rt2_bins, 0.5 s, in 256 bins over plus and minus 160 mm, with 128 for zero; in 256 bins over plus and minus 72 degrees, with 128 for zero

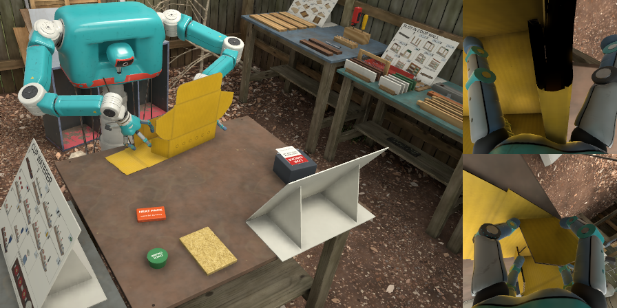R 488 -58 805, -6 55 -83, -10 82 56, 83, tips 0 -48 123, 48 0 123, 0 48 123, -49 0 122. L 472 211 775, 4 -4 -100, -78 63 -6, 126, tips 0 96 107, 95 0 110, 0 -94 111, -105 0 99. Base. Camera 1822 -606 1706, -67 50 -55, 54 84 9

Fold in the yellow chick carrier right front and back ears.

0 118 120 129 128 128 128 120 128 128 128 128 128 128 128 128 128 131 128 130 128 128 128 128 128 128 0 128 128 128 128 128 128 128 128 128 128 128 128 128 128 128
